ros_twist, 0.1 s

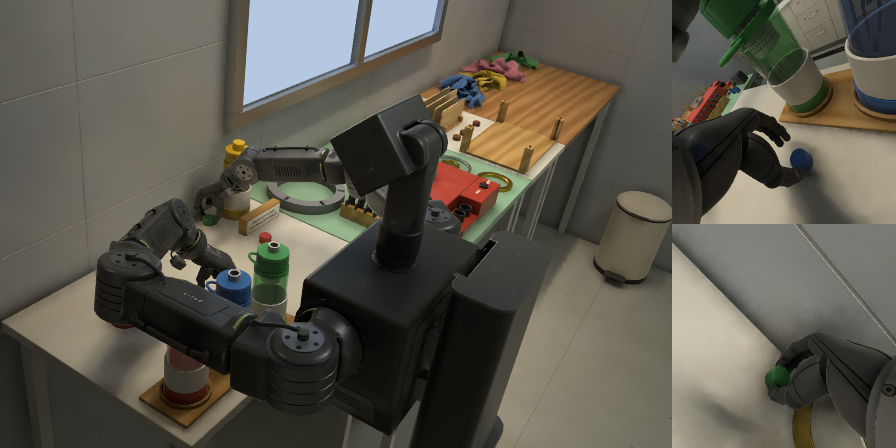R 689 -353 817, 0 0 -100, 100 9 0, 23, tips 13 22 104, 20 57 105, 5 58 105, -8 34 53, -18 33 48. L 457 -100 845, 0 0 -100, 64 77 0, 38, tips 13 -14 104, 19 -65 106, 5 -65 105, -9 -34 55, -18 -33 50. Base. Camera -254 817 1736, 39 -77 -51, -85 -52 13

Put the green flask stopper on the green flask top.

right_twist: {linear: {x: -0.056, y: 0.033, z: 0.081}, angular: {x: 0.00, y: 0.00, z: 0.18}}
right_gripper: {position: 0.008}
right_thumb: {thumb_x: 0.000, thumb_y: 0.000, thumb_z: 0.000}
right_index: {index_x: 0.000, index_y: 0.000, index_z: 0.000}
right_middle: {middle_x: 0.000, middle_y: 0.000, middle_z: 0.000}
right_ring: {ring_x: 0.000, ring_y: 0.000, ring_z: -0.013}
right_little: {little_x: 0.001, little_y: 0.000, little_z: -0.015}
left_twist: {linear: {x: 0.000, y: 0.000, z: 0.000}, angular: {x: 0.00, y: 0.00, z: 0.00}}
left_gripper: {position: 0.038}
left_thumb: {thumb_x: 0.000, thumb_y: 0.000, thumb_z: 0.000}
left_index: {index_x: 0.000, index_y: 0.000, index_z: 0.000}
left_middle: {middle_x: 0.000, middle_y: 0.000, middle_z: 0.000}
left_ring: {ring_x: 0.000, ring_y: 0.000, ring_z: 0.000}
left_little: {little_x: 0.000, little_y: 0.000, little_z: 0.000}
cmd_vel: {linear: {x: 0.000, y: 0.000}, angular: {z: 0.00}}
